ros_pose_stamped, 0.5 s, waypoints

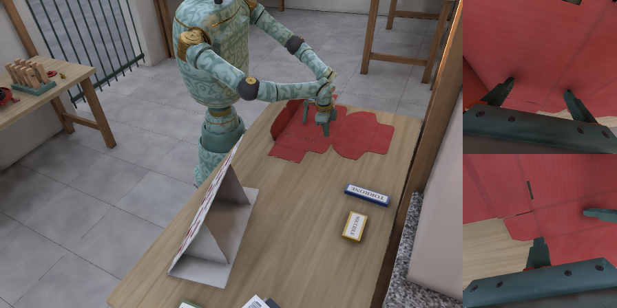R 623 -143 56, 13 0 -99, 0 100 0, 0. L 542 -30 18, -1 -51 -86, 100 -1 0, 100. Base. Camera 925 -1324 978, -43 64 -64, 87 48 -10
right_pose: {position: {x: 0.6226, y: -0.1428, z: 0.0556}, orientation: {x: -0.002, y: 0.998, z: 0.000, w: 0.066}}
right_gripper: {position: 0.0000}
left_pose: {position: {x: 0.5420, y: -0.0301, z: 0.0180}, orientation: {x: 0.685, y: 0.678, z: -0.190, w: 0.188}}
left_gripper: {position: 0.0999}
base: {forward: 0.0000, left: 0.0000, turn_left: 0.000}

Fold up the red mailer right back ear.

right_pose: {position: {x: 0.6067, y: -0.1732, z: 0.0129}, orientation: {x: -0.058, y: 0.998, z: 0.020, w: -0.001}}
right_gripper: {position: 0.0856}
left_pose: {position: {x: 0.5398, y: -0.0315, z: 0.0068}, orientation: {x: 0.688, y: 0.676, z: -0.189, w: 0.183}}
left_gripper: {position: 0.1000}
